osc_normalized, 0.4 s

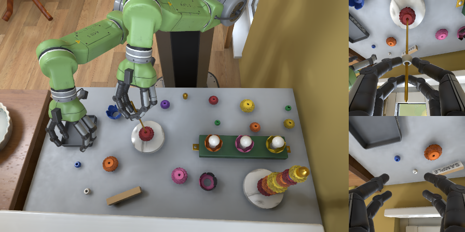R 434 -432 140, 52 -21 -83, 38 93 0, 62, tips 18 -39 146, 18 39 146, -18 38 146, -18 -38 146. L 419 -229 230, 49 -30 -82, 52 85 0, 15, tips 18 15 146, 18 -16 147, -18 -7 143, -18 7 144. Base. Camera 697 -135 753, -43 2 -90, 16 99 -5

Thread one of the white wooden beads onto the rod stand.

[0.000, 0.000, 0.000, 0.000, 0.000, 0.000, 0.01, 0.000, 0.000, 0.000, 0.000, 0.000, 0.000, 0.000, 0.000, 0.000, 0.000, 0.000, 0.000, -0.002, 0.001, -0.498, -0.020, -0.030, 0.001, 0.99, 0.000, 0.000, 0.000, 0.000, 0.000, 0.000, 0.000, 0.000, 0.000, 0.000, 0.000, 0.000, 0.000, 0.000, 0.000]
